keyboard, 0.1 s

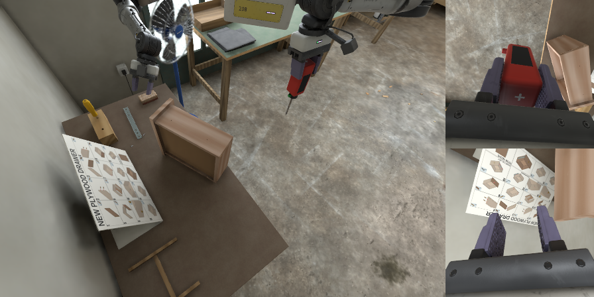R -301 598 649, -24 76 -60, 97 21 -12, 45. L 251 366 501, 13 98 -16, -89 4 -46, 42. Base. Camera 1700, 4 85 53, 100 -5 0

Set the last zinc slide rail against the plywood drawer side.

R> a21 f14 w5 i4 q3 l1 L> x10
